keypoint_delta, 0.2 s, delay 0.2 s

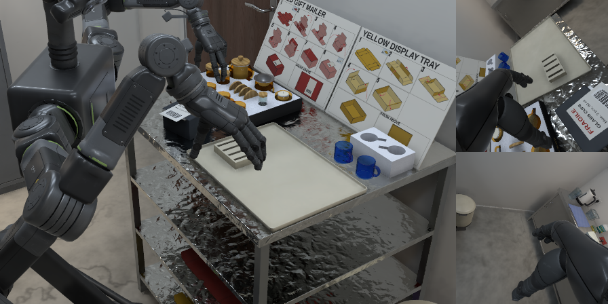R -1 621 977, 0 100 0, 99 0 -13, 96, tips 15 -12 123, 21 106 124, 4 106 125, -13 107 122, -28 104 102. L -57 839 1798, 0 100 1, -62 -1 78, 96, tips 15 12 123, 24 -106 124, 7 -106 125, -10 -40 66, -21 -39 60. Base. Camera 1036, 0 53 85, 100 0 0

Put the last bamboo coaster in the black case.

done
